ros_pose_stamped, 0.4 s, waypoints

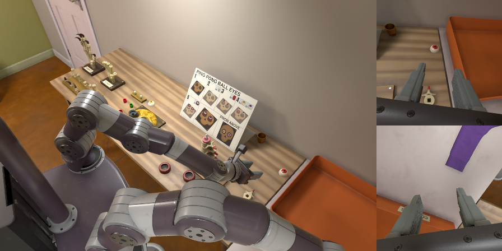R 413 -490 289, 0 1 -100, -78 63 0, 57. L 597 -95 205, 82 2 -58, 3 -100 1, 46. Base. Camera 110 -539 1093, 31 63 -71, 87 -49 -5
right_pose: {position: {x: 0.4135, y: -0.4899, z: 0.2891}, orientation: {x: -0.429, y: 0.903, z: 0.003, w: 0.000}}
right_gripper: {position: 0.0571}
left_pose: {position: {x: 0.5972, y: -0.0947, z: 0.2049}, orientation: {x: -0.888, y: -0.015, z: -0.459, w: 0.002}}
left_gripper: {position: 0.0461}
base: {forward: 0.0000, left: 0.0000, turn_left: 0.000}

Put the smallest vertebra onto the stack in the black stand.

right_pose: {position: {x: 0.4137, y: -0.4897, z: 0.2892}, orientation: {x: -0.429, y: 0.903, z: 0.003, w: 0.000}}
left_pose: {position: {x: 0.5911, y: -0.0935, z: 0.0534}, orientation: {x: -0.890, y: -0.014, z: -0.456, w: -0.003}}
base: {forward: 0.0001, left: 0.0001, turn_left: 0.000}
